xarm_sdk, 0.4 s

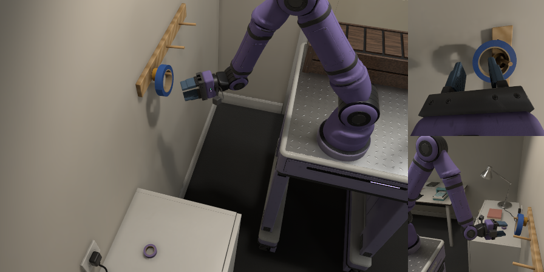R 297 -662 1127, 48 -87 -13, 10 -9 99, 47. Camera 1195 -327 2064, -60 -18 -78, -27 96 -1
arm.set_servo_cartesian([296.9, -661.8, 1127.0, 97.4, 2.5, 29.1])
arm.set_gripper_position(423)

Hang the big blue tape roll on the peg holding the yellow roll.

arm.set_servo_cartesian([296.4, -613.1, 1131.9, 97.3, 2.5, 29.2])
